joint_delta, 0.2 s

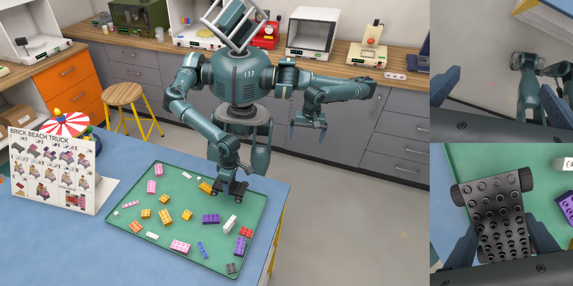R joints 97 -3 -107 61 -76 78 -20, 515 59 79, 1 0 -100, 99 -14 1, 63. L joints 134 96 -120 144 -81 102 -130, 249 329 147, 0 1 -100, 0 -100 -1, 110. Torso joints 384. Base. Camera 1190 219 906, -72 -22 -66, -25 97 -5

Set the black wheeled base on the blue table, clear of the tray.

R529601499627497498527489 L501500502500502501501500 T499 B500500500
